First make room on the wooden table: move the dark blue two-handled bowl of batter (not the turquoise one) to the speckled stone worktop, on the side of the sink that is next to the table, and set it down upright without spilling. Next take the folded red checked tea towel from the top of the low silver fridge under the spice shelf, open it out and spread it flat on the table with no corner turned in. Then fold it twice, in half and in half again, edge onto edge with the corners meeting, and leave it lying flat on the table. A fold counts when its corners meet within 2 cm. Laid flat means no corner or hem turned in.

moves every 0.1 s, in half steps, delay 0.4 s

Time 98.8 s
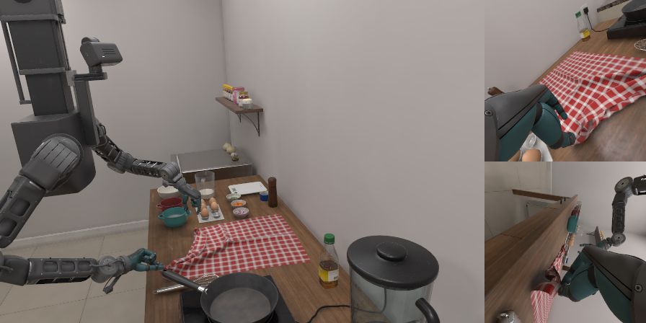C517 R410690534588542520482492598000t515539625i517552626m506545563r490544556e316623448 L431678625497600497400498506017t515475625i515431626m507456574r490460566e331629677

hold
hold
L509514495
L518530486500498500500i500501500
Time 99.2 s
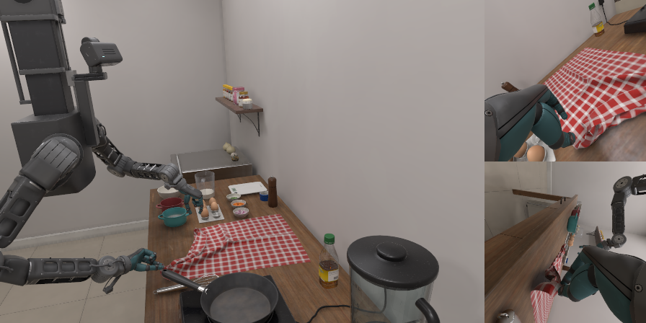C517 R410690534588542520482492598000t515539625i517552626m506545563r490544556e316623448 L433678625500600500400500498017t515475625i515431626m507456574r490460566e332632675

L527548477500494502500
L529556471500492502500t500499500
L531558471500492502500
L527554475500494502500
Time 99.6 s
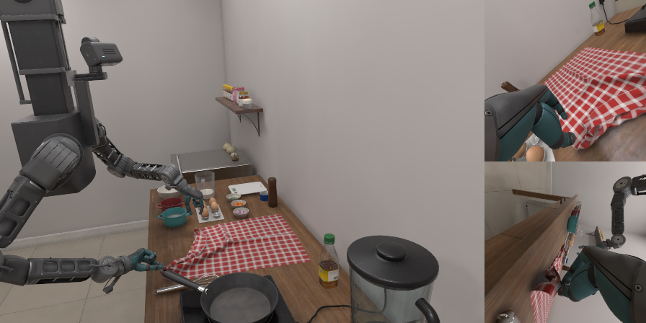C517 R410690534588542520482492598000t515539625i517552626m506545563r490544556e316623448 L434681624499600500400499497017t515475625i515431626m507456574r490460566e333633673

L520546484
L509538493500498500500
L502532498
L498532500
